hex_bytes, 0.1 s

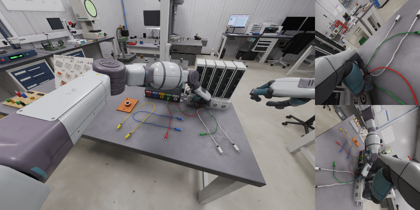R 430 271 337, 12 85 51, -85 -18 50, 9, tips 24 37 133, 26 79 135, 8 54 93. L 309 508 583, 4 98 18, -97 -1 25, 0, tips 27 -44 132, 27 -70 134, 9 -56 79. Base. Camera 534, 0 65 76, 100 0 0

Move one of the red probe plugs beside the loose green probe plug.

800800800800800800EBE8008008008008008008008008007FC8047FC8077D6822FFF800800800800800800800800800800800800
